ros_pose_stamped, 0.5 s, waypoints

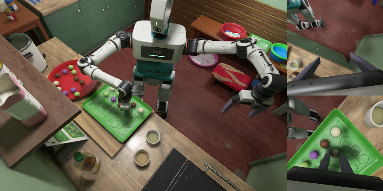R 460 -144 58, -1 -1 -100, 100 4 -1, 33. L 499 441 271, 0 0 -100, 0 100 0, 128. Base. Camera 918 -14 989, -53 -4 -85, -12 99 4
right_pose: {position: {x: 0.4601, y: -0.1437, z: 0.0581}, orientation: {x: -0.693, y: -0.721, z: 0.006, w: 0.001}}
right_gripper: {position: 0.0333}
left_pose: {position: {x: 0.4990, y: 0.4414, z: 0.2707}, orientation: {x: 0.000, y: 1.000, z: 0.000, w: 0.000}}
left_gripper: {position: 0.1280}
base: {forward: 0.0000, left: 0.0000, turn_left: 0.000}

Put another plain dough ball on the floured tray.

right_pose: {position: {x: 0.4601, y: -0.1448, z: 0.0531}, orientation: {x: -0.694, y: -0.720, z: -0.001, w: 0.001}}
right_gripper: {position: 0.0433}
left_pose: {position: {x: 0.4986, y: 0.4412, z: 0.2708}, orientation: {x: 0.000, y: 1.000, z: 0.000, w: 0.000}}
base: {forward: -0.0002, left: 0.0000, turn_left: 0.000}
